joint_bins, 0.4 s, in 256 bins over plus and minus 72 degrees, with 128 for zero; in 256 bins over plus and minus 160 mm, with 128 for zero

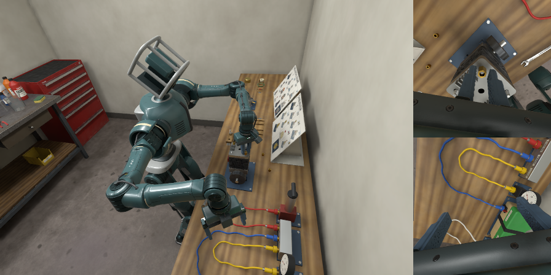R joints 124 75 -112 88 -84 95 -113, 452 -484 309, 12 -1 -99, 82 57 9, 110. L joints 94 9 -88 85 94 -93 -160, 451 -25 232, 0 1 -100, -83 -56 0, 20. Torso joints 428. Base. Camera 548 -825 992, -27 73 -63, 96 28 -9

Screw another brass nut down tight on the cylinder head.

128 128 128 128 128 128 128 255 129 128 130 128 129 127 177 46 128 128 128 128
